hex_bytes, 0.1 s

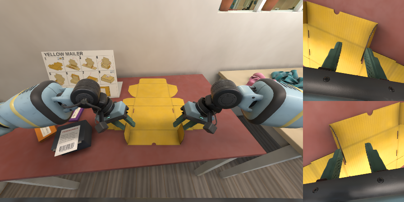R 128 391 230, -44 90 1, -90 -44 0, 45. L -104 391 231, 44 90 0, -90 44 0, 45. Base. Head 0 46. Camera 492, 0 72 70, 100 0 0

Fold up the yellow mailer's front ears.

80083887C77980E7FDC7A8007C187D89080B805C8D800800800800800
